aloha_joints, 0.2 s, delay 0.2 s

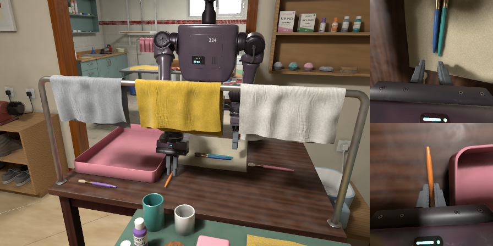R joints 29 -7 -22 69 2 -87 21, 607 -38 15, 21 0 -98, 1 -100 0, 10. L joints -9 -4 0 123 -27 -99 -66, 431 179 64, 27 0 -96, -96 3 -27, 26. Torso joints 741. Base. Camera 1380 200 510, -91 -22 -35, -24 97 0
[-0.163, -0.076, -0.006, 2.143, -0.479, -1.723, -1.153, 0.24, 0.504, -0.128, -0.389, 1.199, 0.034, -1.515, 0.366, 0.09, 0.741, 0.000, 0.000, 0.000]

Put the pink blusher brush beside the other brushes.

[0.006, -0.165, 0.249, 2.032, -0.419, -1.851, -1.481, 0.27, 0.503, -0.128, -0.390, 1.201, 0.034, -1.517, 0.366, 0.08, 0.741, 0.000, 0.000, 0.000]
